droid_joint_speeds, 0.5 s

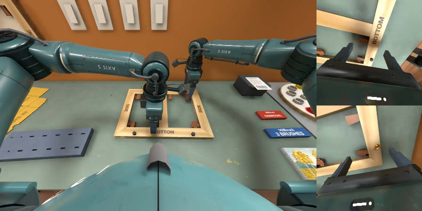R joints 101 25 -110 70 -76 79 -48, 571 -162 857, 1 0 -100, 100 -1 1, 110. L joints 100 18 -95 112 -81 88 2, 347 16 884, 0 6 -100, -100 2 0, 90. Torso joints 290. Base. Head 0 47. Camera 109 0 1218, 68 0 -73, 0 -100 0

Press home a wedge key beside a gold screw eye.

[-0.03, 0.00, -0.01, -0.02, 0.00, -0.01, -0.01, 0.00, 0.00, 0.00, 0.00, 0.00, 0.00, 0.00, 0.00, 0.18, 0.000, 0.000, 0.000, 0.000, 0.00, 0.00]
